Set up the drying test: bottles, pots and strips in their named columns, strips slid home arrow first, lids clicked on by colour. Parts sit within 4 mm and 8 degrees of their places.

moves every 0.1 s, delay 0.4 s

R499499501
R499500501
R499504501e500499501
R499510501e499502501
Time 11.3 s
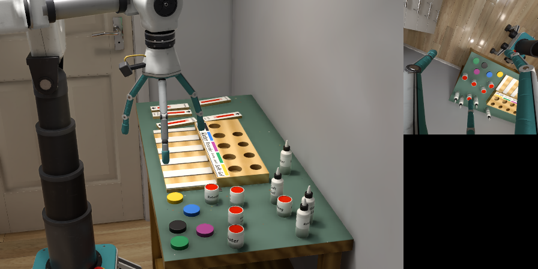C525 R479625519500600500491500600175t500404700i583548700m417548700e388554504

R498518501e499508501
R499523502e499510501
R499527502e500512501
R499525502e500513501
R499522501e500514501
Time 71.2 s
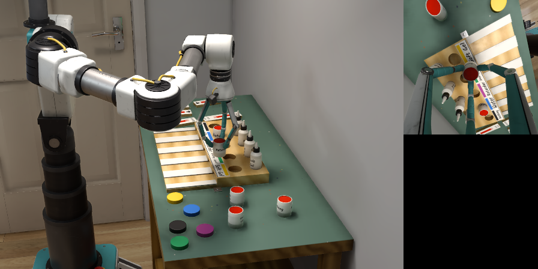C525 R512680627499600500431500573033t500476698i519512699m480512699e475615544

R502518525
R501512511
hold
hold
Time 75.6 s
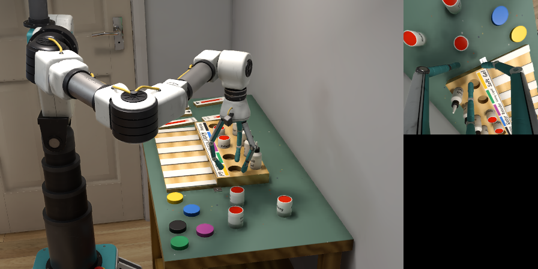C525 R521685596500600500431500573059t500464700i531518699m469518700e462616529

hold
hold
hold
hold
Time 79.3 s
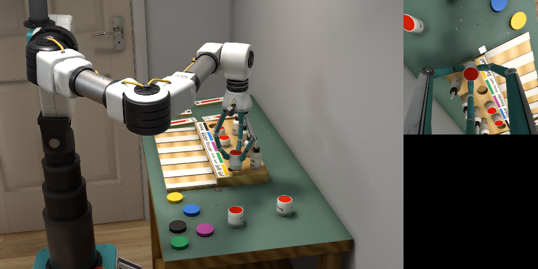C525 R523682611500600500431500573034t500477699i520512699m480512699e468614536

hold
Ri483490494m519490493
hold
R499500500
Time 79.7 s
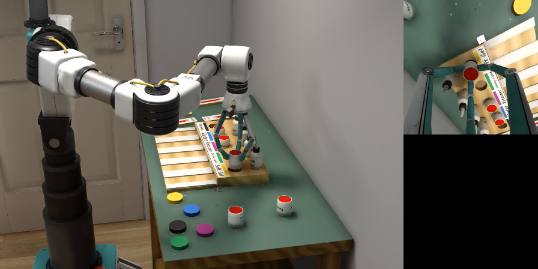C525 R523687617500600500431500573034t500477699i520512699m480512699e473617541

R499502500
R499504500
R499505501
R499506501
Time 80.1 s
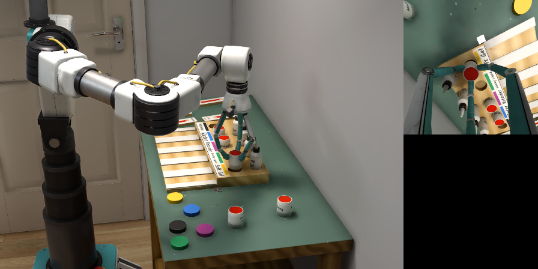C525 R523687617500600500431500573033t500477699i521512699m480512699e473617541

R498506501
R498506501
R498505501
R499505501
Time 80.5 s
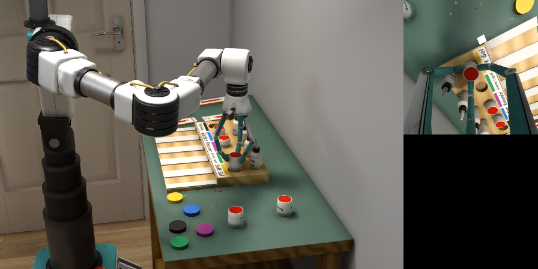C525 R523689617500600500431500573033t500477699i521512699m480512699e472618541

R499505501
R499505501
hold
Ri482491494m518489494
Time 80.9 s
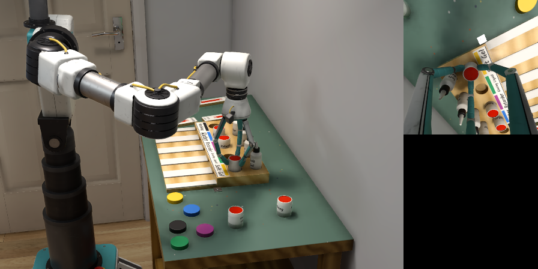C525 R523691617500600500431500573033t500477699i521512699m480512699e472619541

hold
hold
Rt500508498i488494496m512493496
R499499501t500502499i497499499m503498499
Rt500499500i501500500m499500500
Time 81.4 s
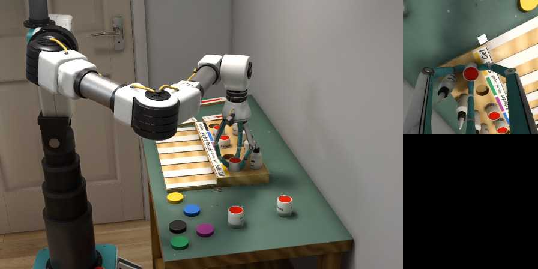C525 R523693617500600500431500573033t500477699i521512699m480512699e472620541

R499498501t500499500i501501500m499501500
Rt500498500i502501500m499501500
R499496501t500498500i502501500m498501500
R499486500t500493500i506503500m494504500
R499475498t500491500i508505500m491505500
R499466485
R498464470t500496501
R497473452
R496486443m499500501e467490465
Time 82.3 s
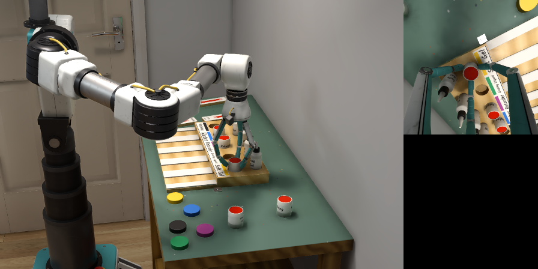C525 R523692617500600500431500573043t500472699i525514699m477514699e472619541

R496500438
R497507438
R497510438
R497510439
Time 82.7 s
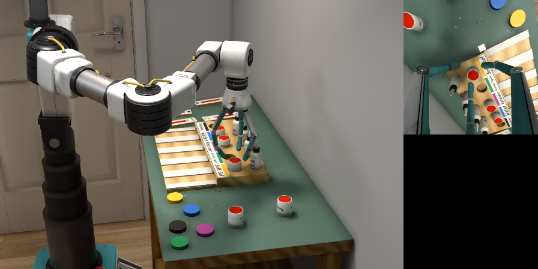C525 R523680607500600500431500573059t500464700i531518699m469518699e467614534

R497511439
R497511440
R497510447
R497508457
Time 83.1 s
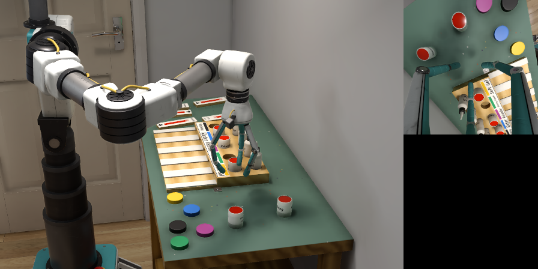C525 R522682585500600500431500573059t500464700i531518699m468518700e454614523

R498504475
R499501489
hold
hold
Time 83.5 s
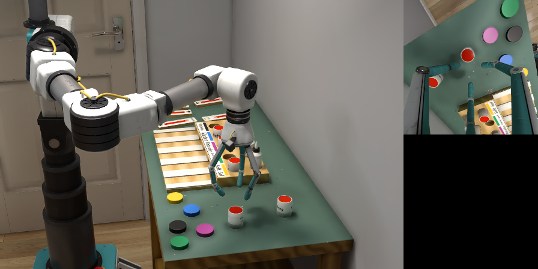C525 R521686563500600500431500573059t500464700i531518699m468518700e442614515

hold
hold
hold
R499498502
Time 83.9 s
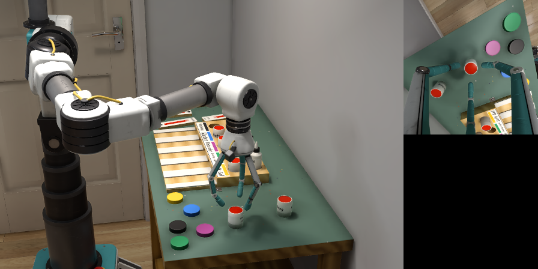C525 R521688556500600500431500573059t500464700i531518699m468518700e439614514

hold
R499498502
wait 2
R499509501e500499500
R499519501
R499524501
R499522501
R499513501
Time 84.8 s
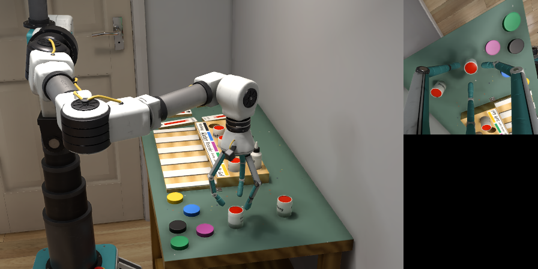C525 R521688556500600500431500573059t500464700i531518699m468518700e439614514

hold
hold
hold
Rt500503500i498499501m503498500
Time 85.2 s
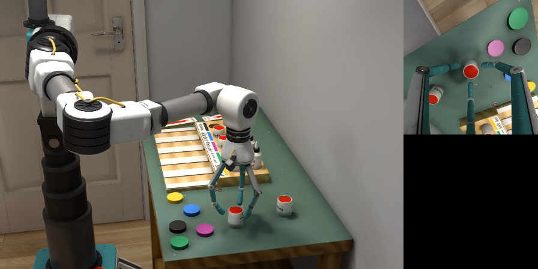C525 R521695556500600500431500573059t500464700i531518699m468518700e439615514

Rt500509500i493496501m508496500
Rt500513500i490494501m511494500
Rt500501500i494497500m505497500
Rt500506498i493496498m507496498
Rt500511497i487492496m513492496
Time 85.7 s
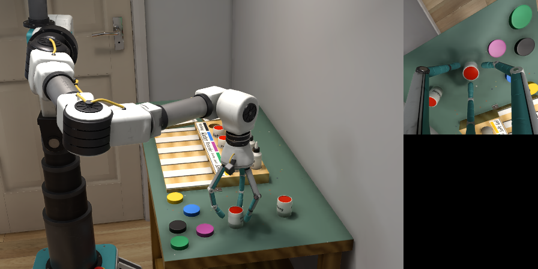C525 R521697556500600500431500573058t500465700i531518699m469518700e439615514

Rt500519495i481489493m519489493
Ri481489494m519489494
R499497502
R499487507
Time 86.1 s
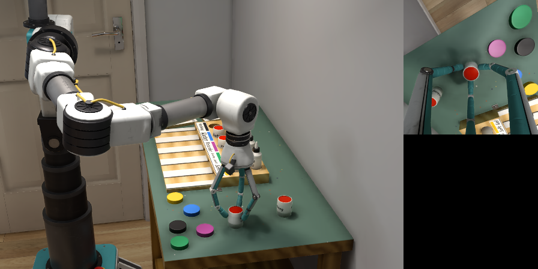C525 R521697556500600500431500573039t500473699i522513700m478513700e439615514

R499477516
R498470533
R498469548
R498472558
